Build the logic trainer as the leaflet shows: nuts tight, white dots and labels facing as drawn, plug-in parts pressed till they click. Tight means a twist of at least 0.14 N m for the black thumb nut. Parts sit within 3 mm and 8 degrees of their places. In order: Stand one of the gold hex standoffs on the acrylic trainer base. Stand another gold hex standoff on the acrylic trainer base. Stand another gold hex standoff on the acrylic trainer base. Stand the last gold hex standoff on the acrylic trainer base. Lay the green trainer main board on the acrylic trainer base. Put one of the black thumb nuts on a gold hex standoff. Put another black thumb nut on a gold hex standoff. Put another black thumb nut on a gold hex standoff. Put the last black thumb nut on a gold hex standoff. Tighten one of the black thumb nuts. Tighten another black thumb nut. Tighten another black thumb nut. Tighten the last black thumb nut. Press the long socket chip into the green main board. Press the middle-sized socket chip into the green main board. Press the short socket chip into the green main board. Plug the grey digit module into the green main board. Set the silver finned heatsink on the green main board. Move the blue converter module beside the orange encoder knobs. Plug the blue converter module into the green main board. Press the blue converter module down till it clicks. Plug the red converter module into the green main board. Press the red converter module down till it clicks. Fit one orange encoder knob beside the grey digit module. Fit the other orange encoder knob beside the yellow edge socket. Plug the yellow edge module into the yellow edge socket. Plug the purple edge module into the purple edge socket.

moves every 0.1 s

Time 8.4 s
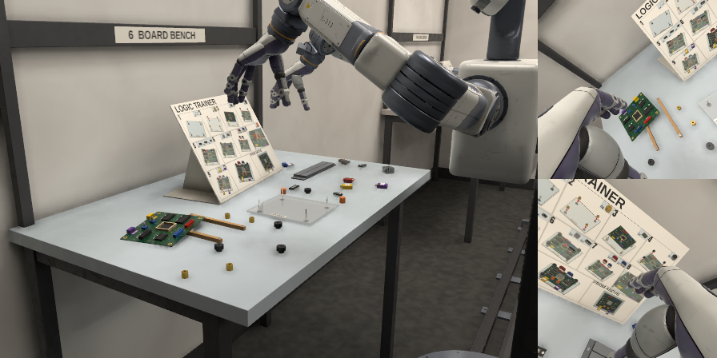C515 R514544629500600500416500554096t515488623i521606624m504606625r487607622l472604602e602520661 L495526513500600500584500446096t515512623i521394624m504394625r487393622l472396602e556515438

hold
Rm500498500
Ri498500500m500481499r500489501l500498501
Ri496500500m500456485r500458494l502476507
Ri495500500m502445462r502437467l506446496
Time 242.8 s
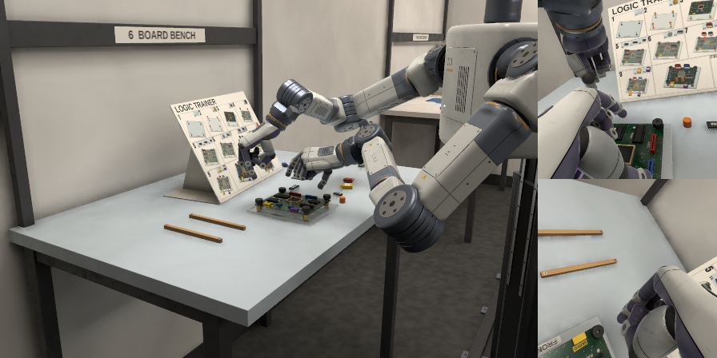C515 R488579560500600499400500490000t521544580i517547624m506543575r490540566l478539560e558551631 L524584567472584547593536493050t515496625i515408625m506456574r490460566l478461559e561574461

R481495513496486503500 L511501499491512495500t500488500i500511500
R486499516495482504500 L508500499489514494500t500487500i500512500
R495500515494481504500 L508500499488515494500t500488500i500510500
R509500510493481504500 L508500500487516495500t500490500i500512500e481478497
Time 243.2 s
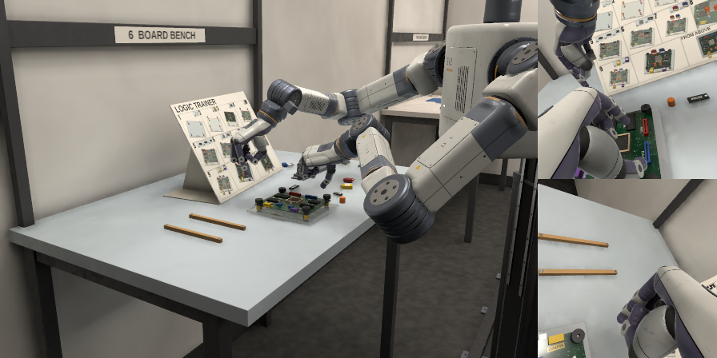C515 R484578565496600491406494467000t521544580i517547624m506543575r490540566l478539560e562547638 L528585567487592538592526470029t515482625i515421626m506456574r490460566l478461559e556568459

R519500505493481503500 L508500500487516496500t500492500i500511500e481477500
R523501501492481503500 L508500500487515496500t500499499i500505499r500500499e482478502
R523502499492482502500 L508501500487515497500t500499500i500504500
R522505499493482502500 L508501500486515498500t500499500i500504500
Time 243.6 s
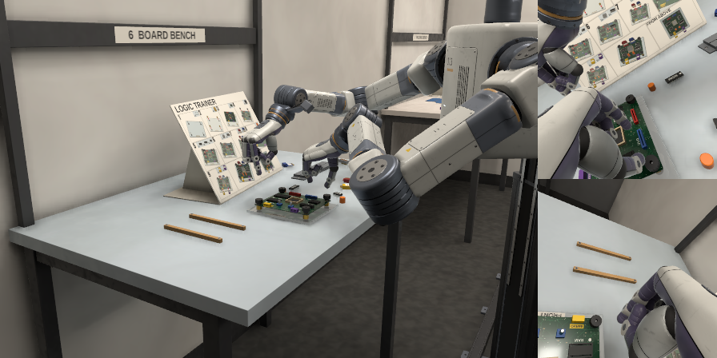C515 R493578565497598480418486444000t521544580i517547624m506543575r490540566l478539560e571545646 L531585566498598521583514447021t515478624i515429625m506456574r490460566l478461559e549560460

R522508499493481501500 L509502500486515499500t501493499i501508499m500500498r500500498l501500499
R519513500492481500500 L509502500487515500500t500498500i500502500m501500500r501500500l501500500
R515517500492481500500 L509503500488514500500i500499500m500500501r500500501
R510522500493482500500 L508507500491510500500r500500501l500500501
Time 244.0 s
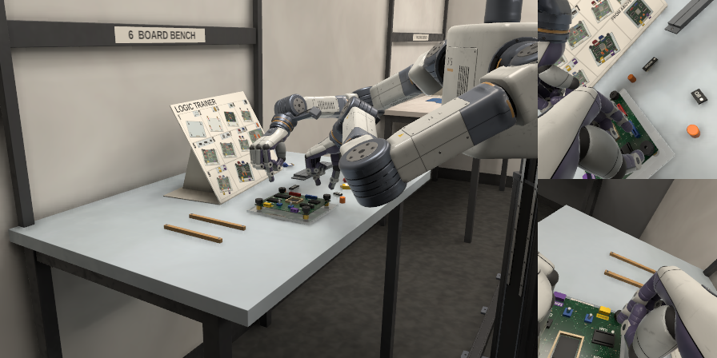C515 R501584565502595470436478427000t521544580i517547624m506543575r490540566l478539560e577545649 L535586565501600504571502430016t515475624i515432625m506457574r490460566l479461559e544553463

R506525500494483499500 L506509500494507500500
R503525500495487499500 L503507500
R501521499497491500500
R500513500 L501500500500500500500
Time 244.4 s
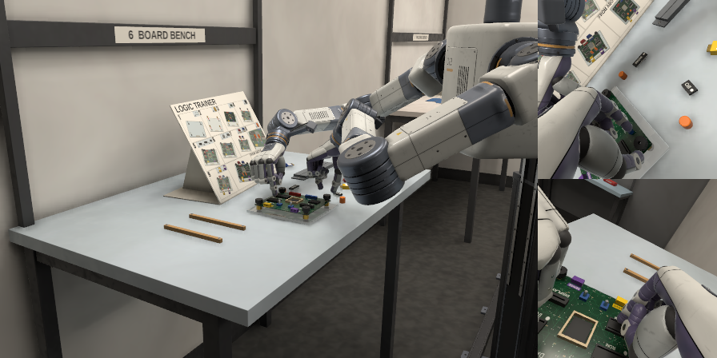C515 R502593565508593465448474419000t521544580i517547624m506543575r490540566l478539560e577551646 L536589565501600500568500427017t515476624i516432625m506456575r490460566l478461560e544552465

R500504500500498500500
hold
hold
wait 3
R501499500
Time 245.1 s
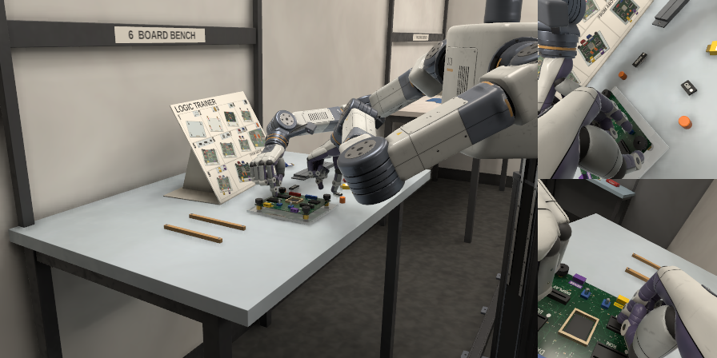C515 R502593565509593465449474418000t521544580i517547624m506543575r490540566l478539560e577552645 L537589565501600500568500427017t515476624i516432625m506456575r490460566l478461560e544552465

R502499499
hold
hold
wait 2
R500506500
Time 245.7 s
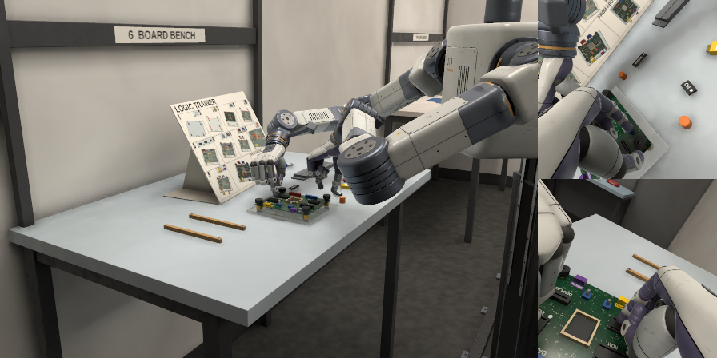C515 R502593564509593465449474418000t521544580i517547624m506543575r490540566l478539560e577552646 L537589565501600500568500427017t515476624i516432625m506456575r490460566l478461560e544552465

R500512500
R500516500
R500516501500501500500i500501501
R501515501 L499501500
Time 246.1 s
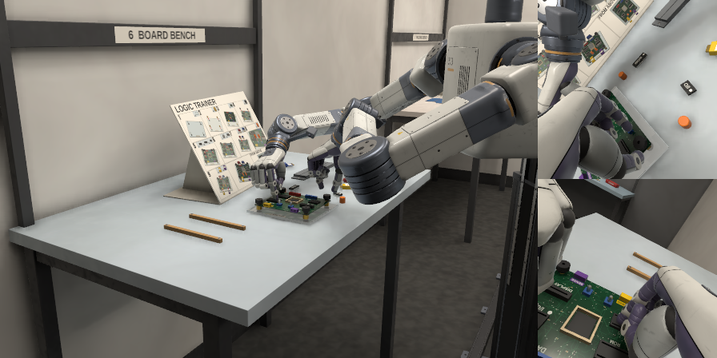C515 R502596564508593464449473419000t521544580i518545624m506543575r490540566l478539560e577553645 L537588565500600500568500427017t515476624i516432625m506456575r490460566l478461560e544552465

R501515501501500499500
Ri499502501
hold
Ri499503501
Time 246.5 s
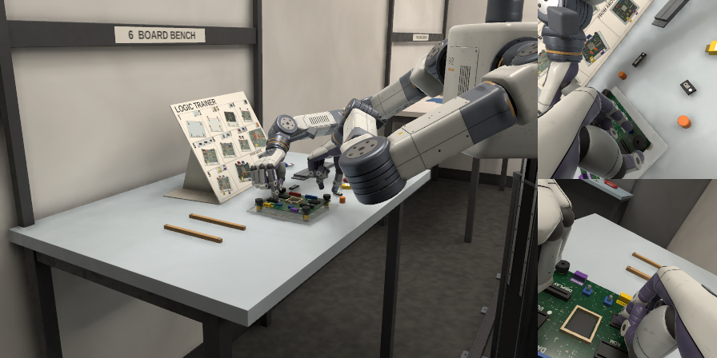C515 R502596564508593463449472419000t521544580i518545623m506543575r490540566l478539560e578554645 L537589565500600500568500427017t515476624i516432625m506456575r490460566l478461560e544552465

Ri499505502
hold
Ri498506502
R501514501
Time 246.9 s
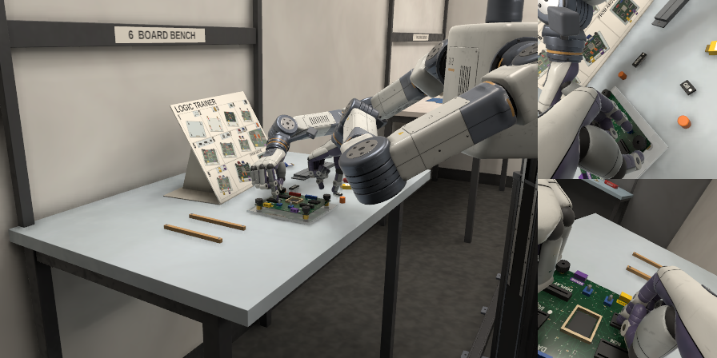C515 R502596564508593463449472419000t521544580i518545624m506543575r490540566l478539560e578554645 L537589565500600500568500427017t515476624i516432625m506456575r490460566l478461560e544552464

L498504500500500500500t500499500
Ri498507502 L497510501
Ri498508502 L497514501
L497515501
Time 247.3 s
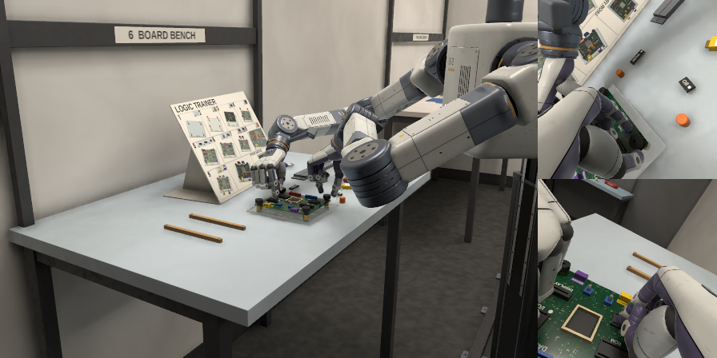C515 R502596564508593463449472419000t521544580i518545624m506543575r490540566l478539560e578554645 L537592565500600500568500427016t515475624i516432625m506456575r490460566l478461560e544554464

L498512501500500500500e501502499
L498507500
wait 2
Ri498509503 L498501501
Lt500495500i500504500
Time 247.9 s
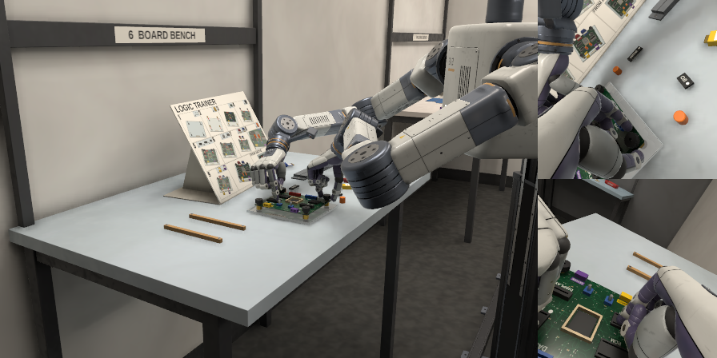C515 R502596564508593464449473419000t521544580i518545624m506543575r490540566l478539560e578554645 L537594565500600500568500427016t515475624i516432625m506456575r490460566l478461560e545554464

hold
Ri498510503 Lt500495500i500504500
R500515500i497511503 Lt500496500i500505500
Lt499500500
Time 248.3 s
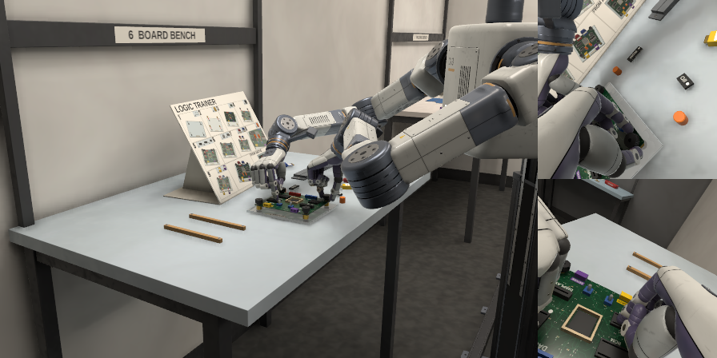C515 R502596565508593463449472419000t521544580i518546624m506543575r490540566l478539560e578554645 L537594566500600500568500427009t515470625i516436625m506456575r490460566l478461560e545554464

Li500505500
Lt500496499i500503499m500500499
Ri497511503 Lt501491498i501507498m500500497r500500497l500499498
Ri497512503 Lt501493498i501505498l501500497
Lt501493498i501506498m500500497r500500497l501500497
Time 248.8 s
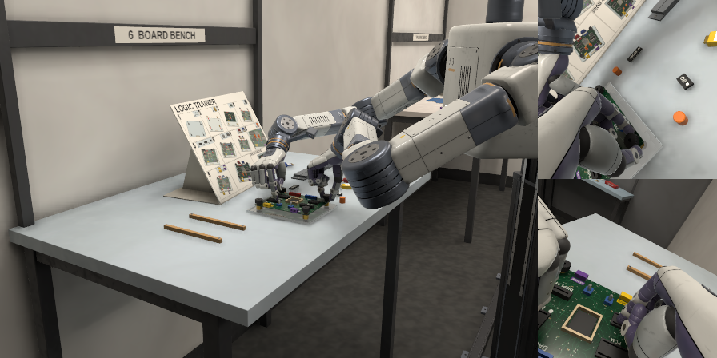C515 R502596565508593463449472419000t521544580i518546624m506543575r490540566l478539560e578554645 L537594566500600500568500427007t515469624i516438626m506456572r490460564l478461558e545554464

Ri497513503 Lt500493498m500500497r500500497l501499498
Lm500500497r500500497l500500498
Lm500500497l500500498
Ri497514503 Lm500500497r500499498l500500498
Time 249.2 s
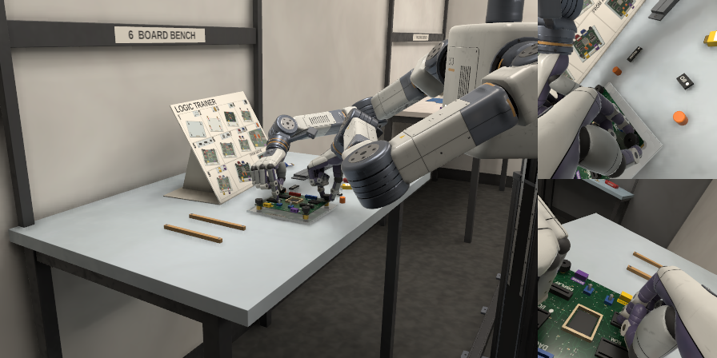C515 R502596565508593464449473419000t521544580i518546624m506543575r490540566l478539560e578554645 L537594566500600500568500427007t515469624i516438625m506456568r490460560l479460555e545554464

Li500507498m500500497
Lm500500497r500499498l500499499
Ri497515504 Lt500492498i501507498r500499498l500499499
Ll500499499
Li501508498r500499499l500499499
Ri496515504 Lm500499499
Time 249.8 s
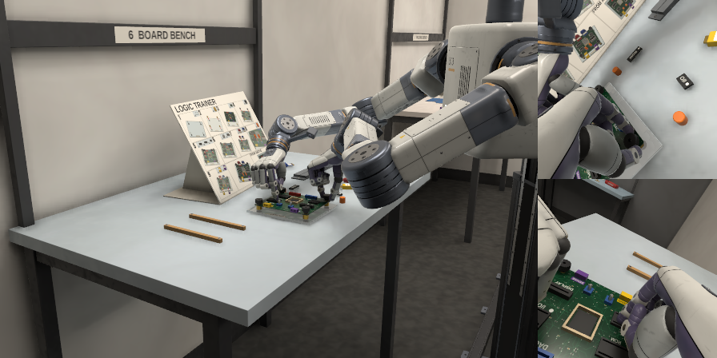C515 R502596565508593464449472419000t521544580i518547624m506543575r490540566l478539560e578554645 L537594566500600500568500427007t515469624i516439625m506456565r490458558l478459553e545554464

Lr500499499
Ri497514503 Lt500491498l501500499
Lm500500499
Lr499499499l500500499
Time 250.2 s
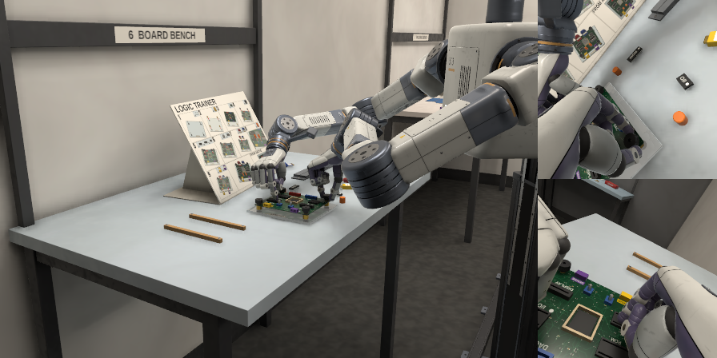C515 R502596565508593463449472419000t521544580i517548624m506543575r490540566l478539560e578554645 L537594566500600500568500427007t515469624i515439625m506455564r490457557l479458552e545554464

Ri496515504 Li501509497
Ri497514504 Lm500500499
hold
Ri497513504 Lt501490497
hold
L496502500i502509497
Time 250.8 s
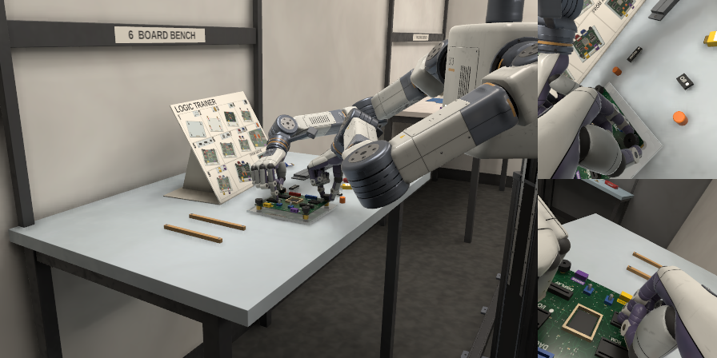C515 R502596565508593463449472419000t521544580i517547624m506543575r490540566l478539560e578554645 L537594566500600500568500427007t515469624i515439625m506455563r489457556l478458551e545554464

Ri497513503 L495502500t500489497
Ri497512503 L495502499
Ri497513503
hold
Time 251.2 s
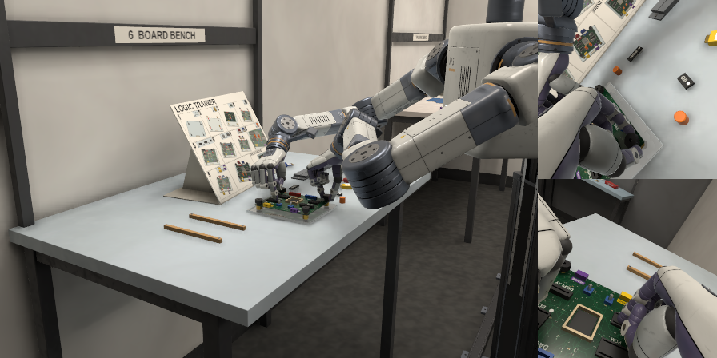C515 R502596565508593463449472419000t521544580i517547624m506543575r490540566l478539560e578554645 L537594565500600500568500427007t515469624i516439625m506455563r489457556l478458551e545554464

Ri497511503
Ri497510503 Lt501490497i501509497m500500501r500500501
Lt500500499i500499499m500500502l500500501
Ri498508502 Lt500505500i500495500r500501502l500501502
Ri498507502 Lm500500503r500501502
Lt500503500r500501502l501501502
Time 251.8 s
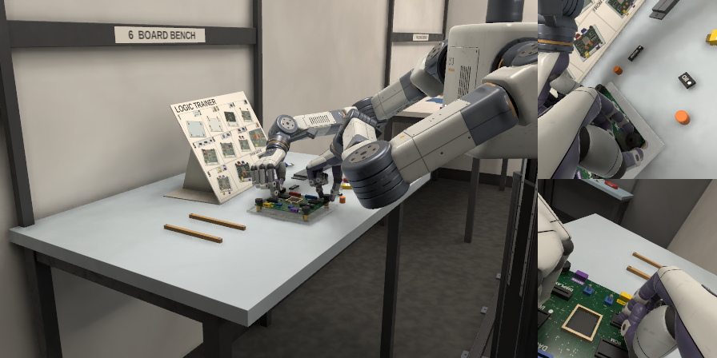C515 R502596564508593463449472419000t521544580i518547623m506543575r490540566l478539560e578554645 L536595565500600500568500427013t516473624i516435625m506455565r490458558l478459553e545554464

Ri498505502 L498501501t501501500i499499500m500500502r500500502l501500502
Ri498506502 Lm500500502
Ri499503502 Lt501497500i499503500r500500501
Lt501491499i501509499r500500501l500500501
Ri499502501 Lt501486498i502514498m500500501
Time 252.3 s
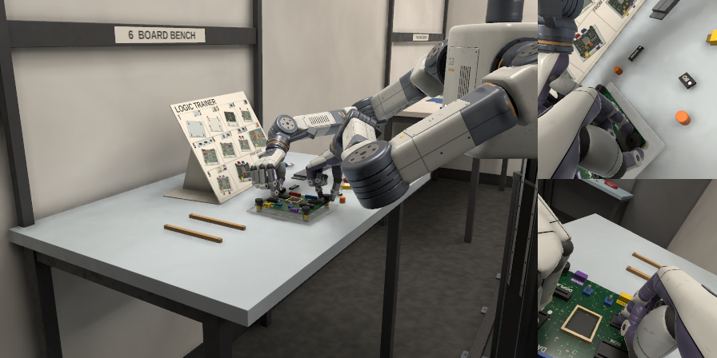C515 R502596564508593463449472419000t521544580i518545623m506543575r490540566l478539560e577554645 L536595565500600500568500427010t517471624i516438625m507455568r490458561l478459555e545554464

Ri499502500 Lt498486497i502513497r500500501
Ri499503501
Ri499504501 Lt497487497i502511496m500500501
Li503512496
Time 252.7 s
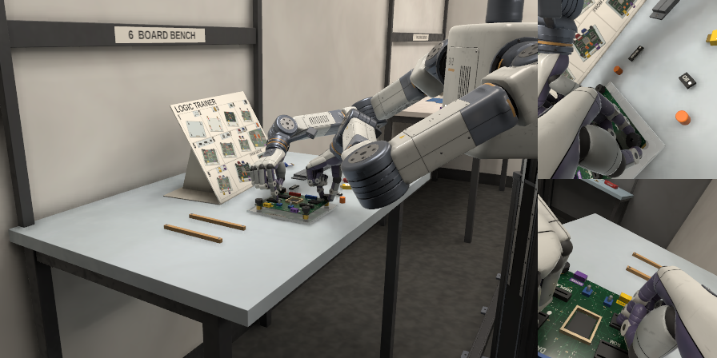C515 R502596564508593463449472419000t521544580i518545623m506543575r490540566l478539560e577554644 L536595565500600500568500427007t514470625i516440625m507455569r490458562l478459556e545554464

Ri499503501 Lt498486497i504512496r500500501l501500501
Ri499504501 Lt499485497i504512496
Lt499485497i503513496
Ri499503501 Lt500485497i501513496
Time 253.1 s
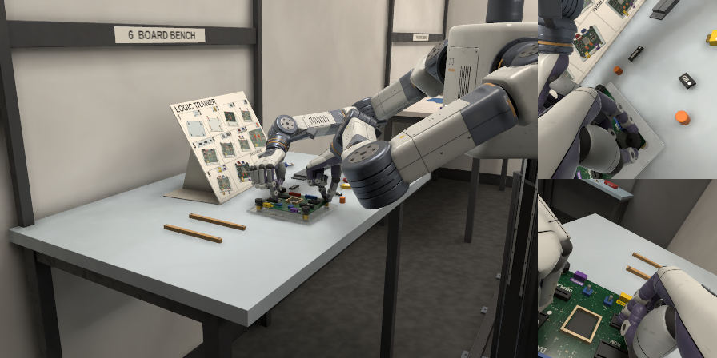C515 R502596564508593463449472419000t521544580i518545623m506543575r490540566l478539560e577554645 L536594565500600500568500427004t508467625i523442625m507455569r490458562l479460556e545554464

Ri499504502 Lt502485497i500513496
Ri500498500 Lt497497500i502502500
Ri499501500 Lt496500500i503500500
Ri500498499 Lt495502500i504498500
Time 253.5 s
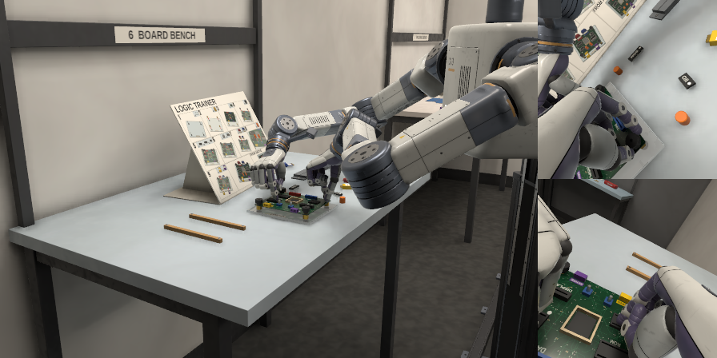C515 R502596564508593463448472419000t521544580i518544623m506543575r490540566l478539560e577554644 L536594565500600500568500427000t503465625i528444625m507455569r490458562l479460556e545554464

Ri500497499 Lt498503500i502497500
Ri500499500 Lt504506500i497494500
Ri500497499 Lt510507500i490492500
Ri500497498 Lt514506500i487494500
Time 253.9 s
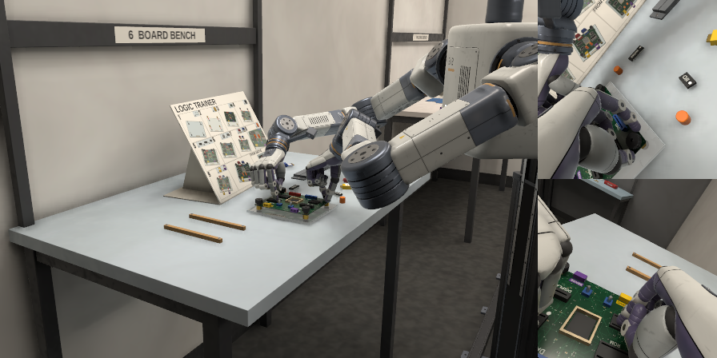C515 R502596564508593463448472419000t521544580i518543623m506543575r490540566l478539560e577554644 L536595565500600500568500427009t506470625i526438625m507455569r490458562l479460556e545554464

Lt511502500i490498500
Lt506496499i495505499
Lt502489498i499512498
Lt501486497i501514497
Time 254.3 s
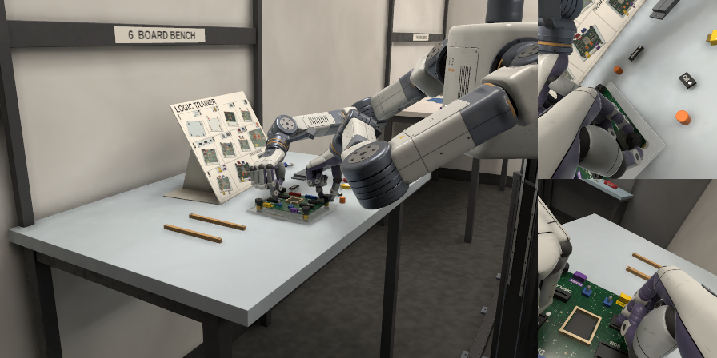C515 R502596564508593463448472419000t521544580i518543622m506543575r490540566l478539560e577554644 L536595565500600500568500427008t516471624i516439625m507455569r490458562l479460556e545554464

Lt498487497i502511497
Ri501496499
Ri501496498 Lt498487497i503511496
Ri501494497 Lt498487497i504511496
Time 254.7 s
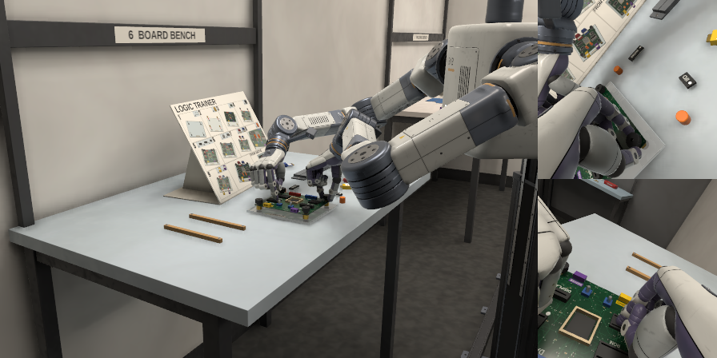C515 R502596564508593463448472419000t521544580i518543623m506543575r490540566l478539560e577554644 L536595565500600500568500427007t513469624i516441625m507455569r490458562l479460556e545554464

Lt498486497i504512496
Ri501493497 Lt499485497i504512496
R502515503 Lt500485497i503513496
Ri501493497 Lt501485497i501513496
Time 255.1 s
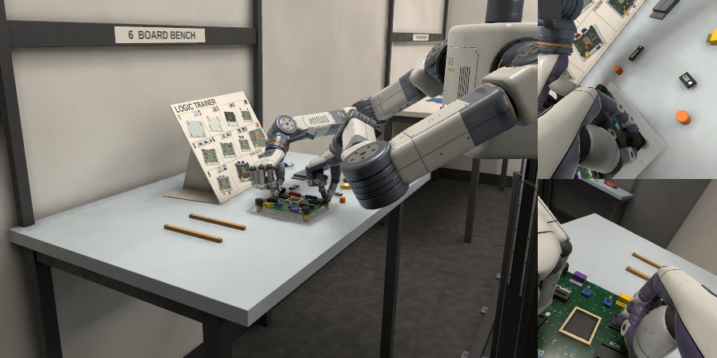C515 R502596564508593463448472419000t521544580i518542622m506543575r490540566l478539560e577554644 L536595565500600500568500427003t507466624i524442625m507455569r490458562l479460556e545554464

Lt502486498i498513496
R503515503 Lt497499500i502501500
R505515501i500493496 Lt495502500i504498500
Ri499493496 Li504497500
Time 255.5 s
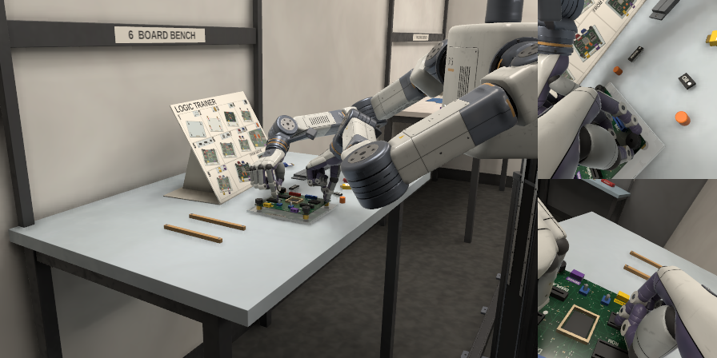C515 R501596564507593463447472420000t521544580i520542622m506543575r490540566l478539560e578554645 L536595565500600500568500427000t503465624i528443625m507455569r490458562l479460556e545554464

R504516501i500494497 Lt501505500i500495500
Ri501494497 Lt508507500i493493500
R504516503i500496498 Lt513507500i487493500
Ri499494497 Lt513505500i488496500
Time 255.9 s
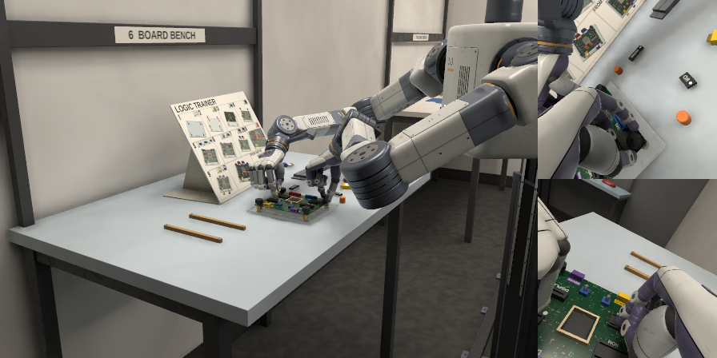C515 R501596564507593463448472420000t521544580i520541622m506543575r490540566l478539560e577554644 L536595565500600500568500427011t509471625i523436625m507455569r490458562l479460556e545554464

Ri499496498 Lt508499499i493502499
Lt503491498i498509498
Ri498497498 Lt501486497i501514497
Ri500496498 Lt498487497i502513497
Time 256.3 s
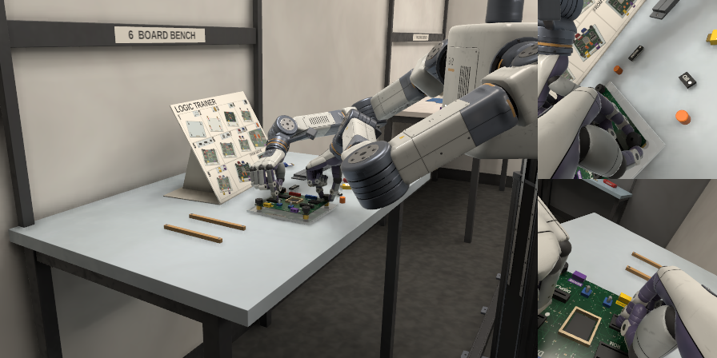C515 R502596564507593464448472419000t521544580i518541622m506543575r490540566l478539560e577554644 L536595565500600500568500427007t516470624i516440624m507455569r490458562l479460556e545554464

hold
Lt498488497i503511496
Lt498487497i503511496
Ri500496498 Lt498486497i504512496
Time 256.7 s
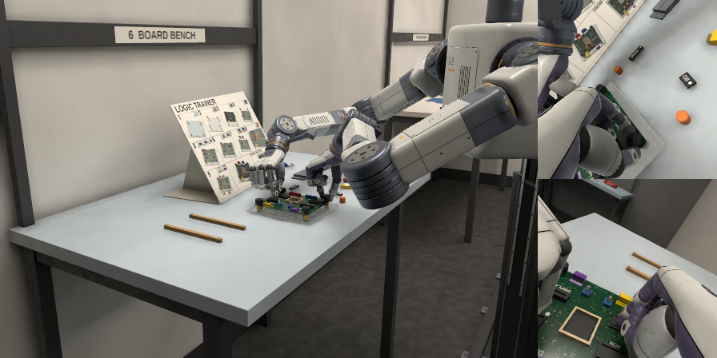C515 R502596564508593464448472419000t521544580i518541622m506543575r490540566l478539560e577554644 L536595565500600500568500427006t513469624i518440625m507455569r490458562l479460556e545554464

Ri500497498 Lt498486497
Lt500485497i503513496
Ri500497499 Lt501485498
Li500513496
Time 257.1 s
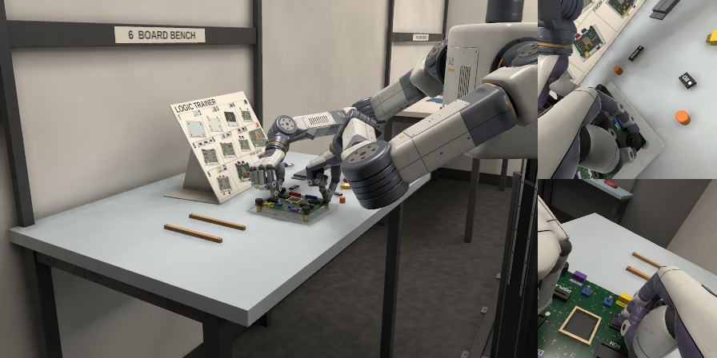C515 R502596564508593464448472419000t521544580i518542622m506543575r490540566l478539560e577554644 L536595565500600500568500427002t507466624i525443625m507455569r490458562l479460556e545554464

Ri500496498 Lt497498500i503502500
Ri500497498 Lt496501500i504500500
Lt495502500i504498500
Lt498504500i501497500
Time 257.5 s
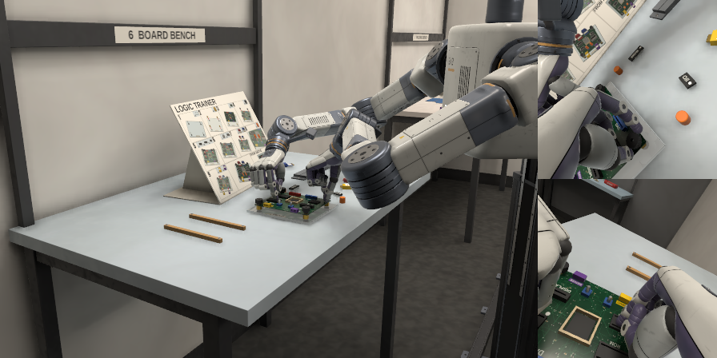C515 R502596564508593463448472419000t521544580i518542622m506543575r490540566l478539560e577554644 L536595565500600500568500427001t502465625i530443625m507455569r490458562l479460556e545554464

Lt505506500i495494500
Lt512507500i489493500
Lt514506500i487494500
Ri500496498 Lt510501500i491499500
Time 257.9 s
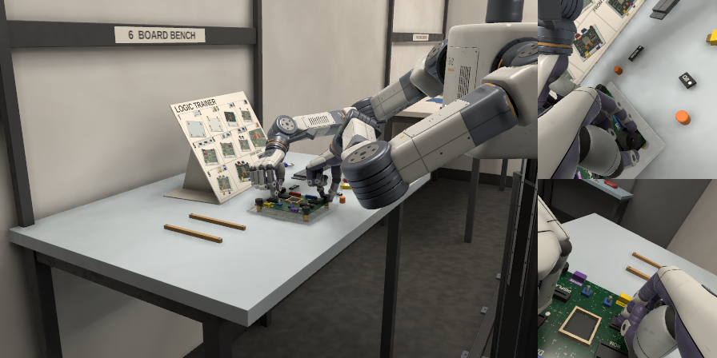C515 R502596564508593463448472419000t521544580i518542622m506543575r490540566l478539560e577554644 L536595565500600500568500427012t512472625i520435625m507455569r490458562l479460556e545554464

Lt505494499i496507499
Ri500495498 Lt502488497i500513497
Lt501486497i502514497
Ri501495498 Lt498488497
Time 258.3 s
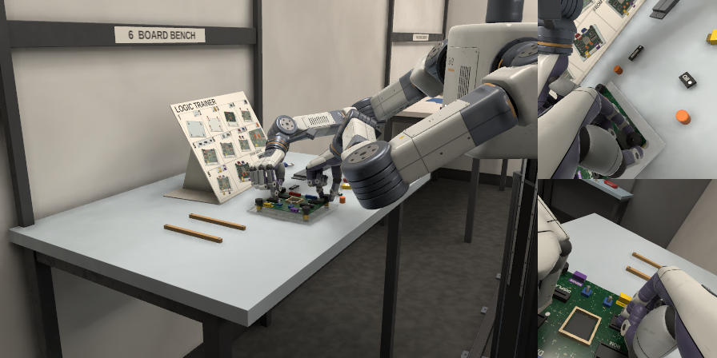C515 R502596564508593463448472419000t521544580i518541622m506543575r490540566l478539560e577554644 L536595565500600500568500427007t516470624i516440625m507455569r490458562l479460556e545554464

Lt498488497i503511497
Lt497487497i503511496
Ri500496498 Li503512496
Lt498486497i503512496
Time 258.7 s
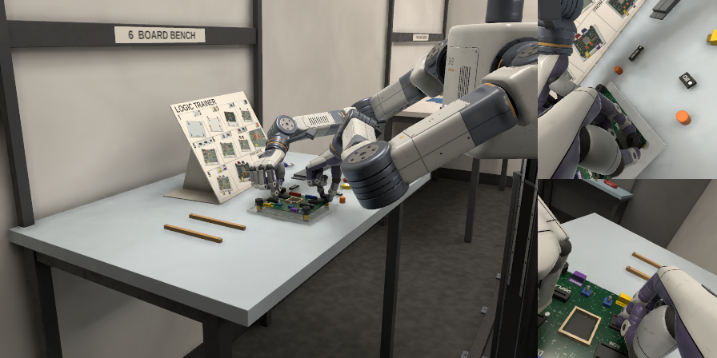C515 R502596564508593463448472419000t521544580i518541622m506543575r490540566l478539560e577554644 L536595565500600500568500427006t512469624i519441625m507455569r490458562l479460556e545554464

Ri500497498 Lt499485497i503513496
Ri500497499 Lt500485497i502513496
Lt501485498i500513496
Li499513496
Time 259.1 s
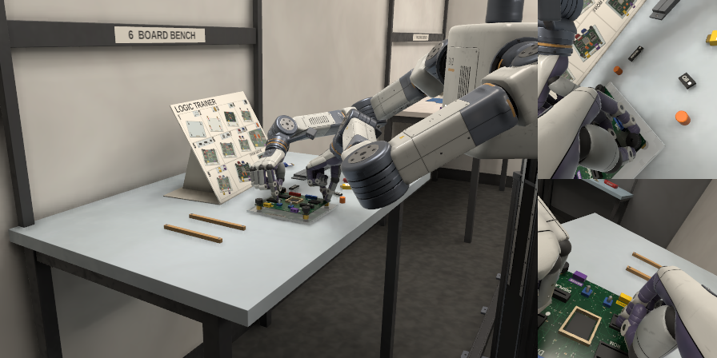C515 R502596564508593463448472419000t521544580i518542622m506543575r490540566l478539560e577554644 L536595565500600500568500427001t506465624i525443625m507455569r490458562l479460556e545554464

Ri499498498 Lt496499500i503501500
Lt495502500i505498500
Ri498500499 Lt497504500i503497500
Ri498501500 Lt502506500i498495500
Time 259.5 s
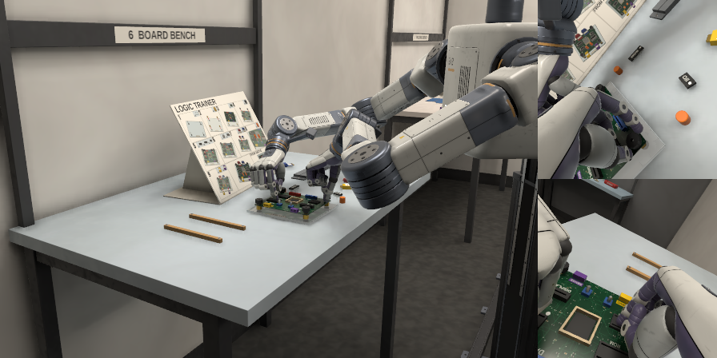C515 R502596564508593463449472419000t521544580i518542622m506543575r490540566l478539560e577554644 L536595565500600500568500427002t501466625i530442625m507455569r490458562l479460556e545554464

Lt509508500i491493500
Lt514507500i487493500
Lt512503499i489497499
Ri498500500 Lt507497499i494504499
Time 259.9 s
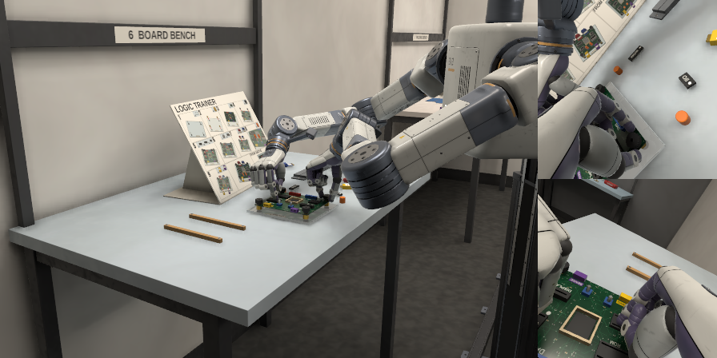C515 R502596564508593463449472419000t521544580i518543622m506543575r490540566l478539560e577554644 L536595565500600500568500427013t514473625i518435625m507455569r490458562l479460556e545554464

Ri498499500 Lt503490498i499510498
Lt501486497i501514497
Ri499497499 Lt498487497i502512497
Ri500497498
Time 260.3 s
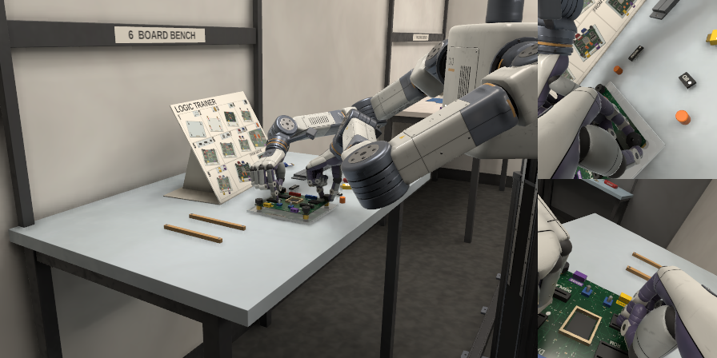C515 R502596564508593463448472419000t521544580i518542622m506543575r490540566l478539560e577554644 L536595565500600500568500427007t515470624i516440625m507455569r490458562l479460556e545554464

Lt498487497i503511496
Lt498487497i504511496
Lt498486497i504512496
Lt498485497i503512496
